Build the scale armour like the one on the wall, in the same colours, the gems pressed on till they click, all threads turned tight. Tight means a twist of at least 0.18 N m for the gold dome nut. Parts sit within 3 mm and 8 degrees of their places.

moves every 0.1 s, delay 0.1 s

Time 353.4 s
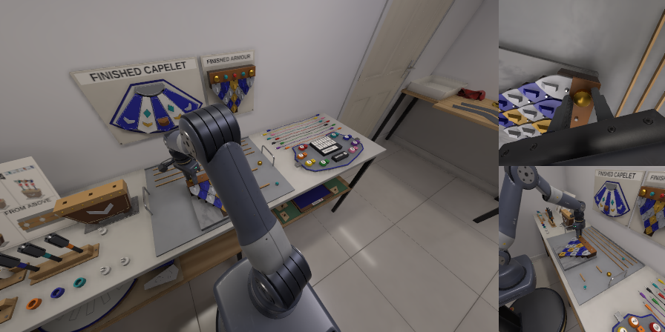C547 R434652366501600500408501540034e482550313

R501499500500441500500
R501499499500442500500
R501499499500441500500
R501499500500441500500
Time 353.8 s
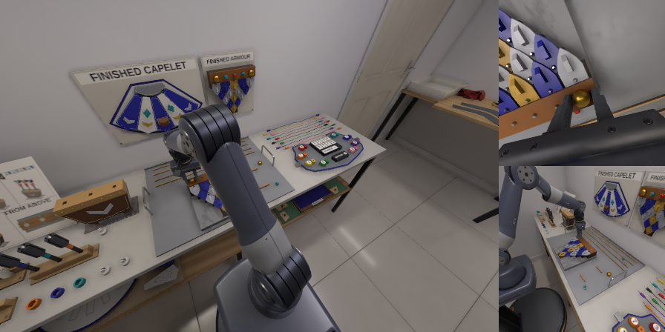C547 R434652366501600500407501463034e482550313

R501499500499442500500
R501499499499441501500
R501500499500440501500
R501500500500440500500
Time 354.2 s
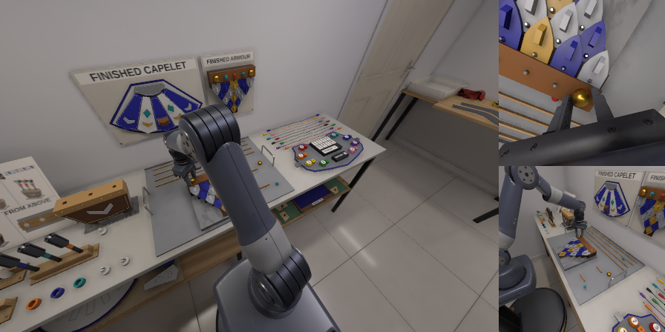C547 R434652366501600500481500402034e482550313

R501499500500441500500
R501499500500442501500
R501499499500441501500
R501499499500441500500
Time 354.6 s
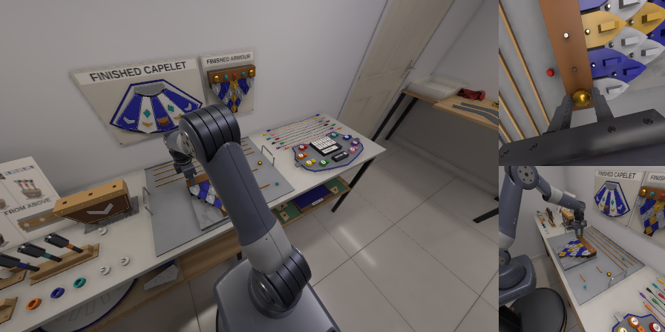C547 R434652366501600500564500424034e482550313

R501499500500441500500
R501499500500442501500
R501499500500448501500
R501499499500457500483
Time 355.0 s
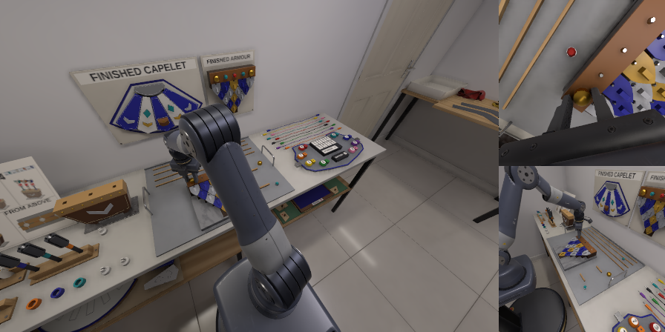C547 R434652366501600500600499502034e482550313

R501500499500474500500
hold
hold
hold
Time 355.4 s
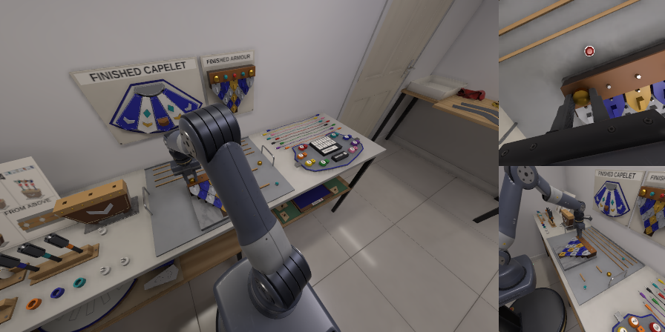C547 R434652366501600500591499542027e482550313

hold
R500500500500523500500
R500500500500546500500
R500500500500555500500
R500500500500556500500
